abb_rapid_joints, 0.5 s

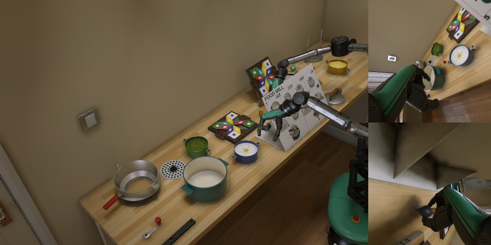R joints 84 32 -87 68 120 -55 -104, 611 -60 49, 43 20 -88, -42 91 0, 17, tips 15 24 124, 15 69 125, 7 44 66, -10 41 59, -21 40 53. L joints 96 83 -73 104 66 -69 -1, 538 468 247, 12 44 -89, -97 25 0, 36, tips 15 -12 124, 15 -81 126, 6 -44 74, -10 -40 66, -21 -39 60. Torso joints 238. Base. Camera 314 1642 1245, 37 -71 -60, -92 -37 -12
T_ROB_R: MoveAbsJ [84.3,32.5,-86.5,68.0,120.1,-55.2,-103.7], vmax, fine, tool0;
T_ROB_R: g_MoveTo 16.6;
T_ROB_R: Set_thumb [15.4,24.4,124.2];
T_ROB_R: Set_index [14.8,68.5,125.0];
T_ROB_R: Set_middle [6.6,43.6,65.9];
T_ROB_R: Set_ring [-9.6,40.6,58.5];
T_ROB_R: Set_little [-21.3,40.5,53.0];
T_ROB_L: MoveAbsJ [95.5,83.2,-72.9,103.7,66.2,-68.8,-1.3], vmax, fine, tool0;
T_ROB_L: g_MoveTo 35.6;
T_ROB_L: Set_thumb [15.1,-11.8,124.4];
T_ROB_L: Set_index [15.1,-81.3,125.7];
T_ROB_L: Set_middle [6.4,-43.6,74.1];
T_ROB_L: Set_ring [-9.8,-39.8,66.0];
T_ROB_L: Set_little [-21.3,-38.7,59.6];
Set_torso [238.0];
Set_base [0.0,0.0,0.0];

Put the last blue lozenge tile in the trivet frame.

T_ROB_R: MoveAbsJ [94.4,37.9,-85.7,73.7,122.1,-61.5,-95.4], vmax, fine, tool0;
T_ROB_R: g_MoveTo 2.1;
T_ROB_R: Set_thumb [16.1,39.3,120.2];
T_ROB_R: Set_index [16.6,54.8,121.3];
T_ROB_R: Set_middle [6.6,44.6,62.8];
T_ROB_R: Set_ring [-10.1,41.7,56.4];
T_ROB_R: Set_little [-21.1,41.0,52.0];
T_ROB_L: MoveAbsJ [95.8,83.2,-72.7,103.8,66.3,-69.1,-1.3], vmax, fine, tool0;
T_ROB_L: g_MoveTo 35.9;
T_ROB_L: Set_thumb [14.9,-11.3,124.4];
T_ROB_L: Set_index [15.2,-81.4,125.7];
T_ROB_L: Set_middle [6.4,-43.6,74.2];
T_ROB_L: Set_ring [-9.8,-39.9,66.2];
T_ROB_L: Set_little [-20.8,-38.8,59.0];
Set_torso [236.4];
Set_base [0.1,-0.1,0.0];
